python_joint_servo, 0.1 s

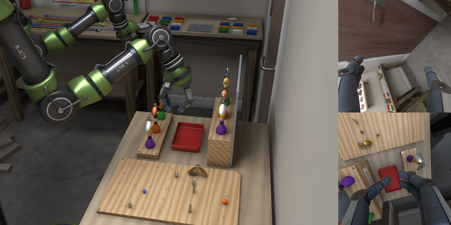R joints -6 12 105 -26 -91 -138, 556 -213 179, -6 5 -100, -73 68 8, 16, tips 0 -17 146, 12 16 147, -12 16 147. L joints 0 9 109 0 -102 0, 642 221 226, 83 0 -56, -56 0 -83, 126, tips 0 75 145, 12 -74 147, -12 -74 147. Torso joints 778. Base. Camera 126 -1176 826, 33 78 -53, 92 -40 -1
right.servo_j([-0.102, 0.203, 1.830, -0.453, -1.586, -2.403])
right.gripper.move(0.016)
right.move_thumb(0.000, -0.017, 0.146)
right.move_index(0.012, 0.016, 0.147)
right.move_middle(-0.012, 0.016, 0.147)
left.servo_j([0.001, 0.152, 1.910, 0.002, -1.785, -0.003])
left.gripper.move(0.126)
left.move_thumb(0.000, 0.075, 0.145)
left.move_index(0.012, -0.074, 0.147)
left.move_middle(-0.012, -0.074, 0.147)
torso.move(0.778)
base.move(0.000, 0.000, 0.000)

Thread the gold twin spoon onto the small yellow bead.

right.servo_j([-0.027, 0.212, 1.762, -0.505, -1.577, -2.280])
right.gripper.move(0.017)
right.move_index(0.012, 0.017, 0.147)
